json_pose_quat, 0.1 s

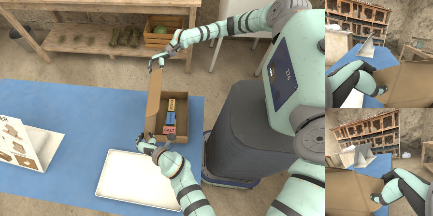R 515 -146 969, 10 81 -58, 99 -14 -2, 12, tips 13 25 104, 18 50 105, 3 49 105. L 496 158 968, 18 -80 -58, -97 -23 2, 10, tips 13 -25 104, 18 -47 106, 3 -50 105. Base. Camera 357 384 1616, 13 -47 -87, -99 -14 -7
{"right": {"position": [0.515, -0.146, 0.969], "rotation": [0.306, -0.674, -0.580, -0.339], "gripper": 0.012, "thumb": [0.013, 0.025, 0.104], "index": [0.018, 0.050, 0.105], "middle": [0.003, 0.049, 0.105]}, "left": {"position": [0.496, 0.158, 0.968], "rotation": [0.292, 0.700, -0.547, 0.354], "gripper": 0.010, "thumb": [0.013, -0.025, 0.104], "index": [0.018, -0.047, 0.106], "middle": [0.003, -0.050, 0.105]}, "base": [0.000, 0.000, 0.000]}

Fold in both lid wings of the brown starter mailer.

{"right": {"position": [0.515, -0.146, 0.968], "rotation": [0.298, -0.688, -0.564, -0.346], "gripper": 0.004, "thumb": [0.013, 0.029, 0.104], "index": [0.018, 0.045, 0.105], "middle": [0.003, 0.044, 0.105]}, "left": {"rotation": [0.282, 0.714, -0.528, 0.362], "gripper": 0.002, "thumb": [0.013, -0.030, 0.104], "index": [0.018, -0.042, 0.106], "middle": [0.003, -0.045, 0.105]}}
